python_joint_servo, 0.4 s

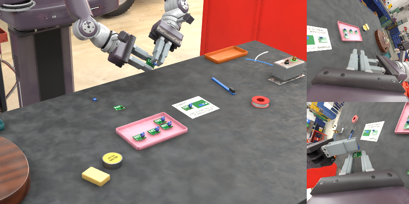R joints -5 26 54 72 107 44 72, 550 1 974, 45 71 -54, 45 -71 -55, 24. L joints -2 36 37 79 -75 -49 -107, 581 12 995, 46 -74 -49, -47 -67 57, 9. Torso joints 760. Camera 1608 -882 1585, -67 57 -48, 64 77 2
right.servo_j([-0.082, 0.450, 0.946, 1.264, 1.868, 0.775, 1.262])
right.gripper.move(0.024)
left.servo_j([-0.029, 0.628, 0.638, 1.374, -1.312, -0.849, -1.866])
left.gripper.move(0.009)
torso.move(0.760)

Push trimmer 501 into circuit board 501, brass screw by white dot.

right.gripper.move(0.000)
left.servo_j([-0.028, 0.623, 0.645, 1.380, -1.306, -0.851, -1.875])
left.gripper.move(0.000)
